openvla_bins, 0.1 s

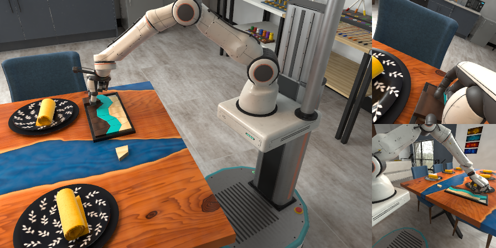R -460 -115 1489, -25 84 49, -32 -54 77, 23, tips 24 36 155, 24 96 157, 9 64 89, -14 61 79, -31 59 72. Base. Camera 798, 0 -82 -57

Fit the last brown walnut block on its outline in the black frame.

128 129 129 128 128 128 15 128 128 128 128 128 128 128 128 128 128 128 128 128 128 128 128 128 128
